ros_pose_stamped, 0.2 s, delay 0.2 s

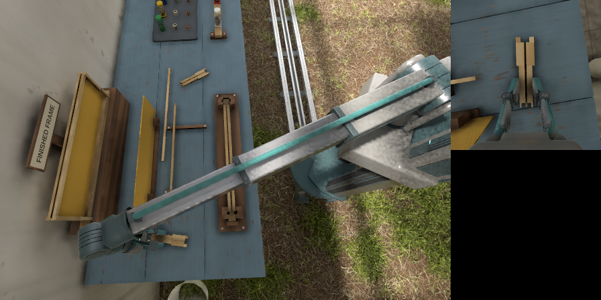R 599 761 21, -40 -15 -91, -35 94 0, 25. Base. Camera 408 602 792, 16 -28 -95, -90 -45 -2
pose: {position: {x: 0.5989, y: 0.7606, z: 0.0211}, orientation: {x: 0.175, y: -0.960, z: 0.039, w: 0.214}}
gripper: {position: 0.0251}
base: {forward: 0.0000, left: 0.0000, turn_left: 0.000}

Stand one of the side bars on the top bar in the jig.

pose: {position: {x: 0.5987, y: 0.7519, z: 0.0506}, orientation: {x: 0.170, y: -0.962, z: 0.043, w: 0.208}}
gripper: {position: 0.0000}
base: {forward: 0.0001, left: -0.0001, turn_left: 0.000}
